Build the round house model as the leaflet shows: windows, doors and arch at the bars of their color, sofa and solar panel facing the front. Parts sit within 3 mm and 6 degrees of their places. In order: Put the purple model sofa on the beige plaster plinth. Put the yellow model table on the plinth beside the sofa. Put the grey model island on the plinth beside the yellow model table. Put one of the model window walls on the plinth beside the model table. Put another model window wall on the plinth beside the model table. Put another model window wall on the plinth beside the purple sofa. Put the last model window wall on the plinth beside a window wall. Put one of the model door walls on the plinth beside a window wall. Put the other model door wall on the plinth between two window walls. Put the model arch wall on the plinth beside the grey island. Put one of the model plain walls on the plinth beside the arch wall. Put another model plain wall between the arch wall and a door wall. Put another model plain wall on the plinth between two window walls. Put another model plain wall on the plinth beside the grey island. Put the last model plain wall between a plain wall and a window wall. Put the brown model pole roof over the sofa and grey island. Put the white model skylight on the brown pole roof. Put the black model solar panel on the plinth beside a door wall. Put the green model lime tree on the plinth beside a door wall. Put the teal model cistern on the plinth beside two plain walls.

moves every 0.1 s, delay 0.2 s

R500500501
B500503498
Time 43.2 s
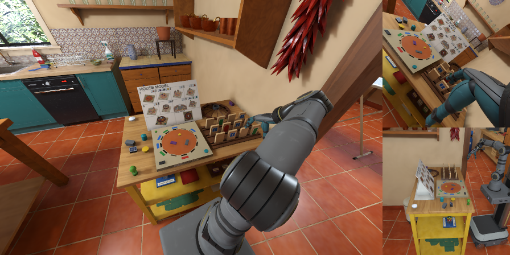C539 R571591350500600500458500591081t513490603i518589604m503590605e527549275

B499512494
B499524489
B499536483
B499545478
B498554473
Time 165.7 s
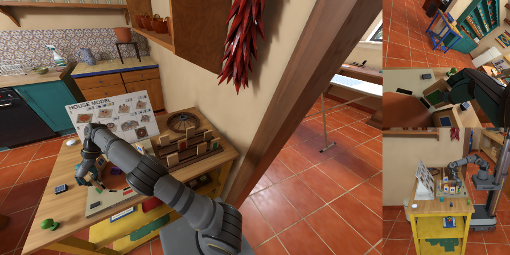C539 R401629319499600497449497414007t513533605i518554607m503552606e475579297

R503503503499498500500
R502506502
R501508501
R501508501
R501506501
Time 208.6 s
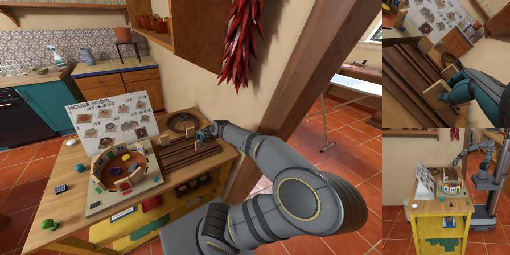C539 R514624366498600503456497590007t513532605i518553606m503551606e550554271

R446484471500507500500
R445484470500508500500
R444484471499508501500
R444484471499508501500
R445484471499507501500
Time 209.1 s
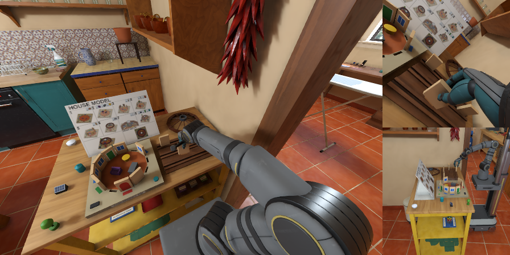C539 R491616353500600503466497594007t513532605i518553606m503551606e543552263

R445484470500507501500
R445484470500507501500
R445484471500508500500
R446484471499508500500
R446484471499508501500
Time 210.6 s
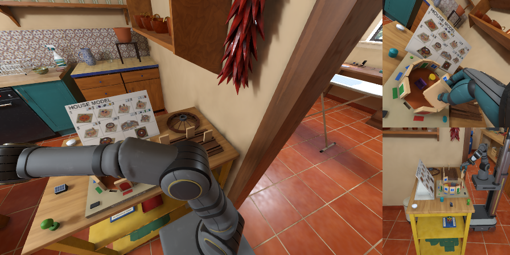C539 R418598314500600502502498600007t513532605i518553606m503551606e499555286

R500557500
R501550500
R501536501
R501522501
R501509501
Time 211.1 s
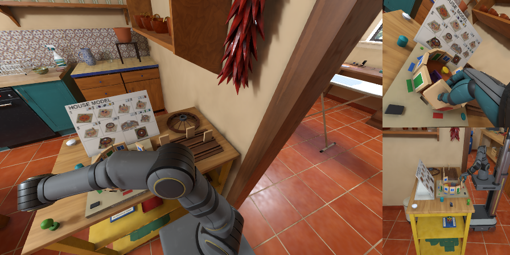C539 R415625312500600502503498600007t513532605i518553606m503551606e493559288

hold
hold
R501499501
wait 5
R501498501
hold
hold
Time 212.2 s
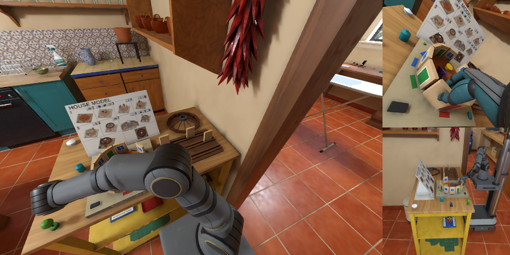C539 R415629312500600502503498600007t513532605i518553606m503551606e492559288

hold
R502500504500499501500
R502501507501497503500
R502501507501497503500
R502500505
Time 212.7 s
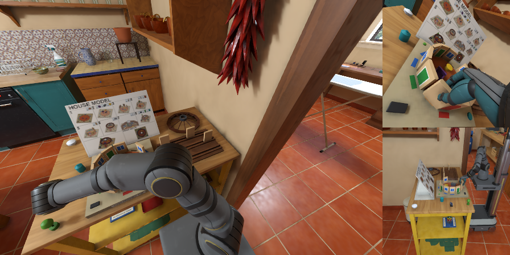C539 R415629313498600503501497600007t513532605i518553606m503551606e493559288

R501502503500499501500
R501505502
R501509501
R501510501
hold
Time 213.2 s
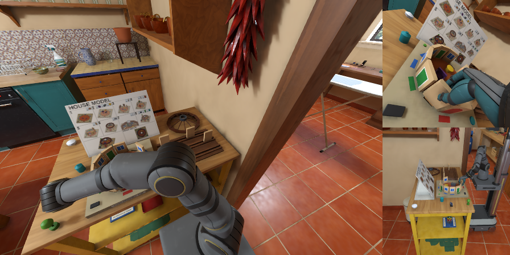C539 R415631314496600503500497600007t513532605i518553606m503551606e494558289

hold
hold
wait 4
Rt499503499i500497499m500496498
Rt501500500i500499500m500499500
Rt500499500i500501500m500501500
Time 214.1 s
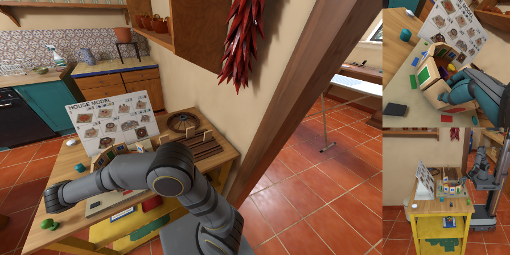C539 R415633314496600503499497600007t513532605i518553606m503551606e493559289

R500498501t500499500i500502500m500502500
R501491501t499499500i500503500m500503500
R501482501t500498500i500503500m500503500
R503474503t500491499i500507499m500508500
R505471508500498500500t500489499m501508500
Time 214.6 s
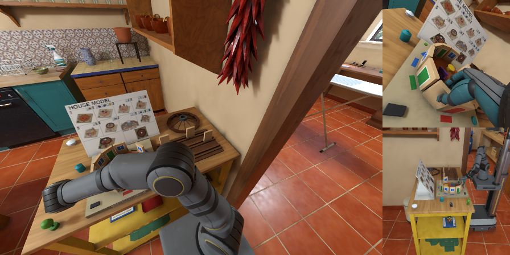C539 R415631314496600503499497600012t513529605i518555606m503553606e494558289

R516475522500496500500t500491499i500504499m501505499
R527482538500493499500i500501500m501501500
R535491550500491499500i500499500
R538497555500490499500m500499500
R539501556500490499500
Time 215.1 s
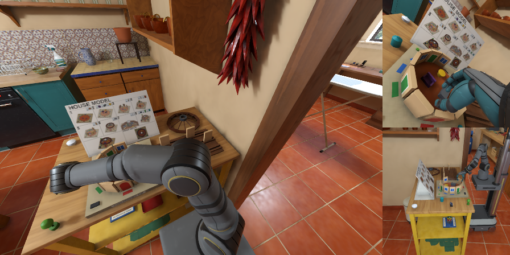C539 R422621323497600503493497600029t513519604i518560606m504560605e501554287

R539502556500490499500
R539502556500490499500
R539501556500490500500
R539501556500489500500
R539502556501489499500
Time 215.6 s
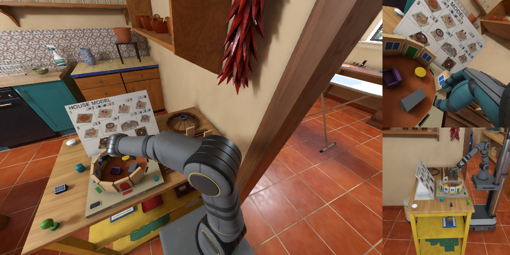C539 R441621350498600502476497597028t513519604i518560605m503560605e514550286

R539502556501489499500
R538502555500490499500
R536502552500491499500
R532502546500492499500
R523501533501493500500
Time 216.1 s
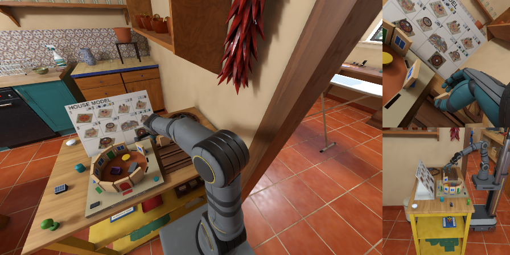C539 R456622373498600502462498593028t513519604i518560605m503560605e517551290

R514500520
R507500509
hold
hold
hold
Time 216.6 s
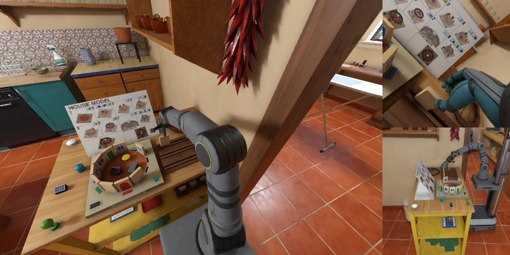C539 R465622384498600502455497589028t513519604i518560605m503560605e518553297

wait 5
R500500500
hold
hold
R499507500500499499500
R499515500
R499524500500498500500
R500527500
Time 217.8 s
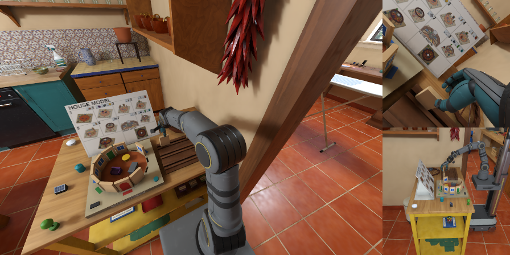C539 R464624384499600503455497589028t513519604i518560605m503560605e518553297

R500523500500499500500
R500516500
R500508500
hold
hold
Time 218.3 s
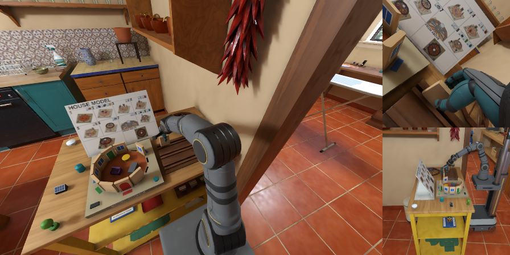C539 R464634384499600503453497588028t513519604i518560605m503560605e517554301

hold
Rt500506501i501496501m500496501
Rt500507501
Rt500507500m500495500
Rt501509499i500494499m500494499
Rt502510499i499493499m500493499
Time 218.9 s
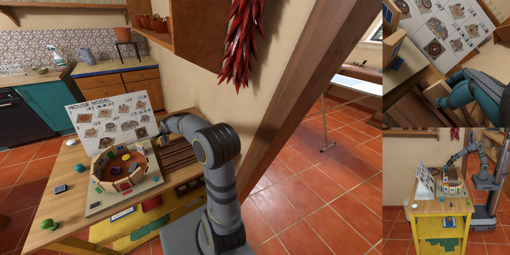C539 R464634384499600503453497588021t513523605i519557606m503557606e517554301

Rt501509499i499493499m500494499
Rt501508499i499494499m500494499
Rt501512497i500493498m500493497
Rt501513496
Rt500513496
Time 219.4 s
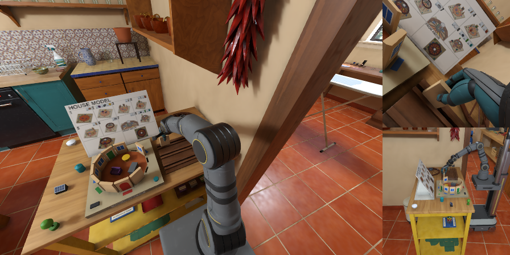C539 R464634384499600503453497588008t514530605i518551606m503550606e517554301

Rt499514496
hold
Rt499514495
R501499500
R501491500
R500482500
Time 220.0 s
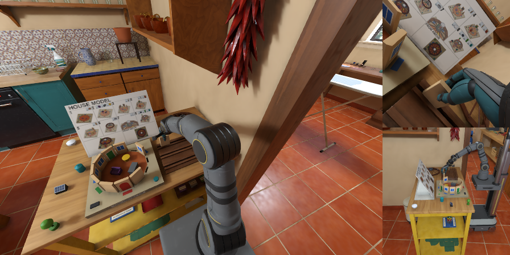C539 R464634384499600503453497588007t513531605i519551606m503550605e517554301

R500471501
R499465500
R496455500499502500500
R488448498499504500500
R471454494499510500500
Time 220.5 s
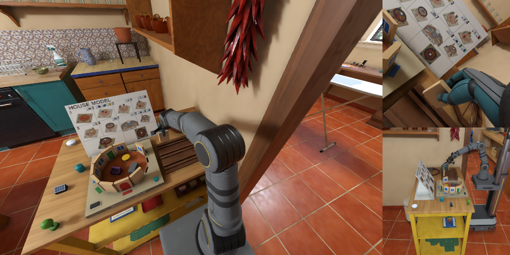C539 R464624384499600503454497588007t513531605i519551606m503551605e518553298

R454466490500515500500
R442478487500519500500
R439482487500521500500
R439483487500521500500
R439485487500521500500
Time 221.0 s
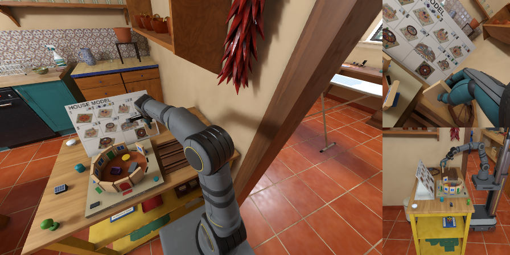C539 R444606379500600501475499597007t513531605i519551606m503551605e509555299

R444497488500519500500
R453513489500516501500
R471535493501510501500
R488550497
R499556500
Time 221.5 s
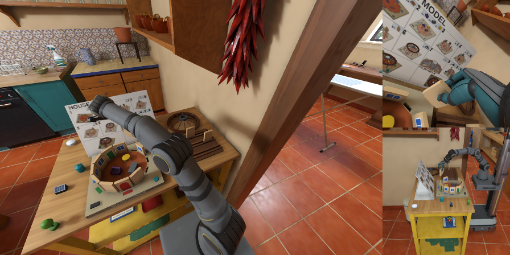C539 R422606375500600501501499600007t513531605i519551606m503551605e491567305

R501552500
R501538500
R501523500
R501510501
hold
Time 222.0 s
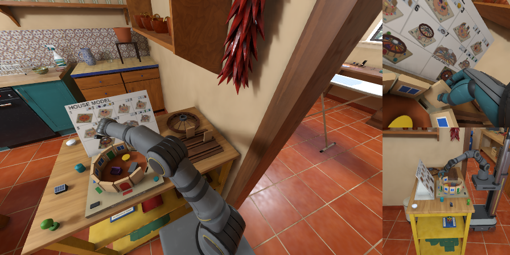C539 R420628374500600502503498600007t513531605i519551606m503551605e488570305

hold
hold
hold
R501499500
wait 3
R501499497499500500500
R500500493498500501500
R500500493
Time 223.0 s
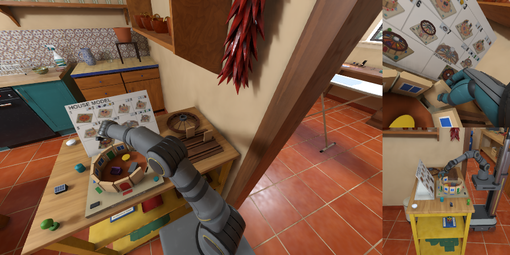C539 R420629374500600502503498600007t513531605i519551606m503551605e488570305

R500500495
R500502498
R500505499
R501508500
R501509500
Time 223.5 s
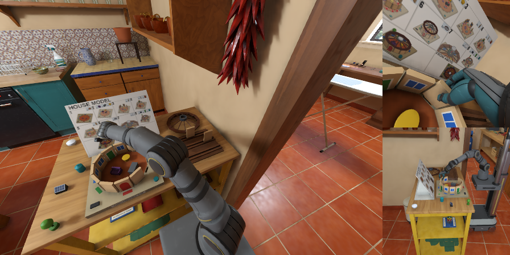C539 R420630372499600500503500600007t513531605i519551606m503551605e488569304

R501507500
hold
hold
hold
R501500501
hold
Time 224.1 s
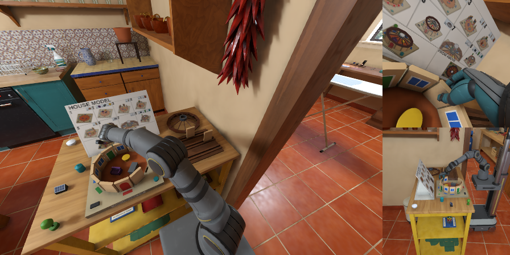C539 R420633371499600500503500600007t513531605i519551606m503551605e487569304

hold
Rt499503499i500497499m500497499
Rt500501500i500500501m500499500
Rt500499500i500501500m500501500
R501499500t500499500i500502500m500502500
R501492500t500498499i500502499m500503499
R501483501t500498500i500503500m500503500
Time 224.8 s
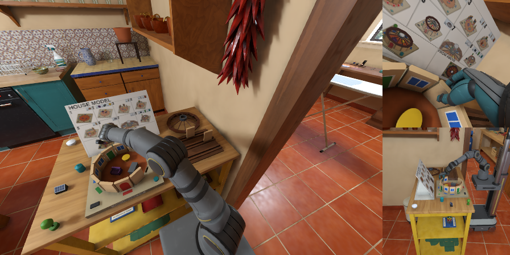C539 R420633372499600500503500600010t513529606i519552607m503552606e488569304

R502476501500499500500t500491499i500507499m500508500
R506474502t500490499i499507499m500508500
R520476508500496500500t500492499i499504499m500505500
R536479514500494500500t500496500
R550487519500491500500m501499500
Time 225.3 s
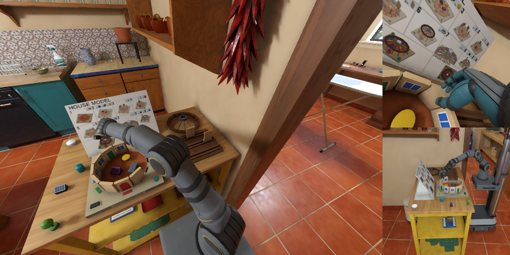C539 R421625372499600500502500600026t513521604i518559605m503560605e489568304

R556493521500491500500
R559498522500490500500
R559500522500490500500
R560501522501490500500
R559502522501490500500
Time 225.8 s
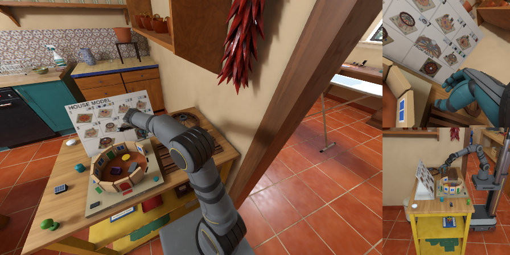C539 R446621381499600500486499599028t513519605i518560605m504559605e507557301

R559502522501490500500
R559502522500490499500
R559501522500490499500
R559501522500490500500
R559501522501490500500
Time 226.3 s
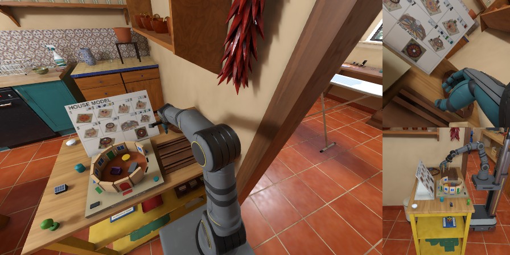C539 R470621390499600501472498596028t513519605i518560605m504559605e516554299

R558502522501490500500e526503510
R553502520501490499500
R547501517500491500500
R533501512500494500500
R520500508
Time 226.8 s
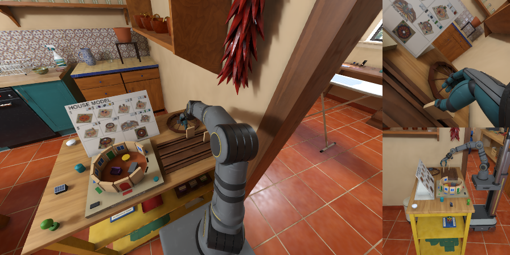C539 R496622399499600502458498591028t513519605i518560605m504559605e527554302

R509500504
R504500501500499499500
R501500500
hold
hold
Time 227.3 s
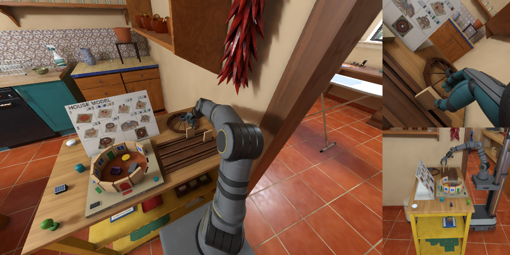C539 R503622402499600502454498589028t513519605i518560605m504559605e531556304

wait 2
R500507500
R499515501501500501500
R499524501
R500527501
R500524500
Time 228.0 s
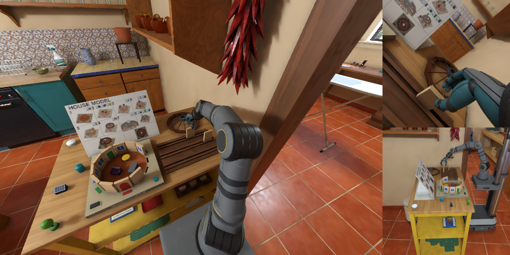C539 R503627402499600503454497589028t513519605i518560605m504559605e532556306

R500516500
R500508500
hold
hold
R500500500
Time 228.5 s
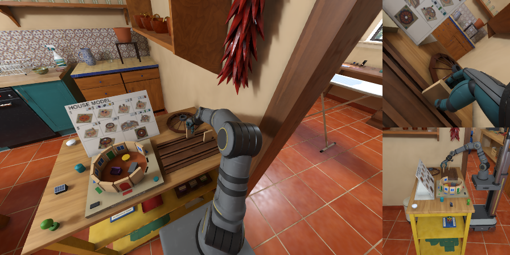C539 R503634402498600503454497589028t513519605i518560605m504559605e532558308

hold
Rt501507500i500496500m500495500
Rt500508500i501496500m499495500
Rt500508500
Rt501508500i501496501m500495500
Rt501509499i500496500m500495499
Rt501509499m500494499
Rt501508498i499495499m500494498
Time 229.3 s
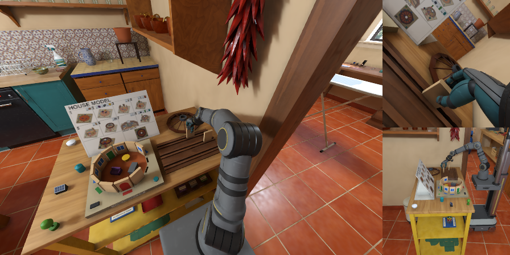C539 R503634402498600503454497589015t513527605i519556605m503554605e532558308

Rt501512497i499496500m500494499
Rt501513496
Rt500513496
Rt500513495
Rt499513495m501493497
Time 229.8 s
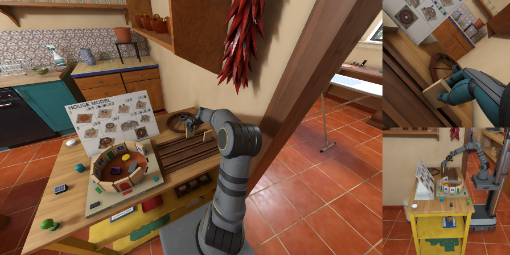C539 R503634402498600503454497589008t514532605i518553606m503551606e532558308

Rt499514495
hold
R500499500
R500491500
R499482500
R495476495500497500500
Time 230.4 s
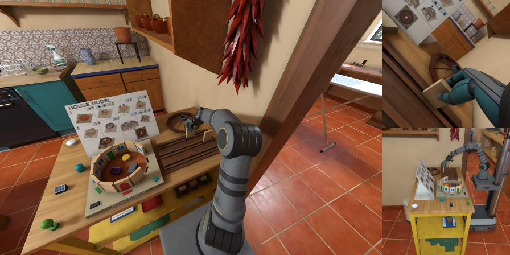C539 R503634402498600503454497589007t513533605i518554607m503552606e532558308

R489476487500494500500
R478483475500488500500
R469491464499482500500
R462497457499478500500
R461500455499477500500
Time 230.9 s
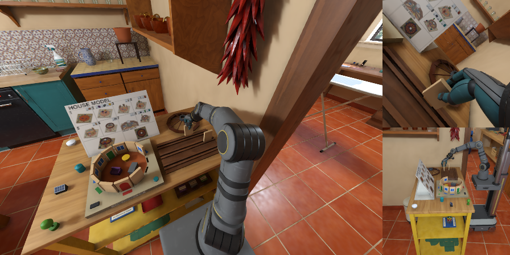C539 R499625397498600503448496585007t513533605i518554607m503552606e531555302

R460502454500477500500
R460502454500477500500
R460502454500476500500
R460502454499476500500
R460502454499477500500
